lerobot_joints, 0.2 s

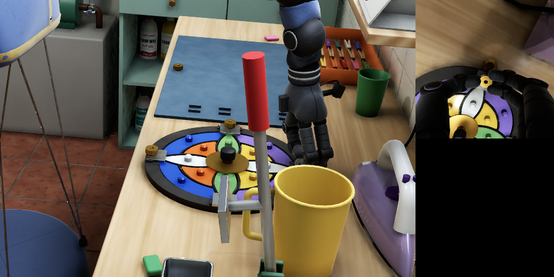R joints 114 42 -130 90 -60 13 -160, 879 -374 868, 13 2 -99, 47 -88 4, 12, tips 0 -19 159, 15 15 160, -15 16 159. Torso joints 613. Base. Camera 869 -1579 1522, -14 88 -46, 98 19 7
{"j1.pos": 114.0, "j2.pos": 41.5, "j3.pos": -129.7, "j4.pos": 90.4, "j5.pos": -60.4, "j6.pos": 12.7, "j7.pos": -160.1, "grip.pos": 8, "thumb_x.pos": 0.0, "thumb_y.pos": -19.1, "thumb_z.pos": 158.9, "index_x.pos": 15.2, "index_y.pos": 15.4, "index_z.pos": 159.5, "middle_x.pos": -15.2, "middle_y.pos": 15.8, "middle_z.pos": 159.2, "t1.pos": 612.7, "forward.pos": 0.0, "left.pos": 0.0, "turn_left.pos": 0.0}

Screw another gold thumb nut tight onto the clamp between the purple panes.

{"j1.pos": 112.5, "j2.pos": 42.2, "j3.pos": -127.8, "j4.pos": 90.0, "j5.pos": -61.4, "j6.pos": 11.9, "j7.pos": -150.2, "grip.pos": 0, "thumb_x.pos": 0.0, "thumb_y.pos": -7.3, "thumb_z.pos": 153.1, "index_x.pos": 15.2, "index_y.pos": 6.4, "index_z.pos": 154.5, "middle_x.pos": -15.2, "middle_y.pos": 6.9, "middle_z.pos": 155.2, "t1.pos": 612.6, "forward.pos": 0.0, "left.pos": 0.0, "turn_left.pos": 0.0}
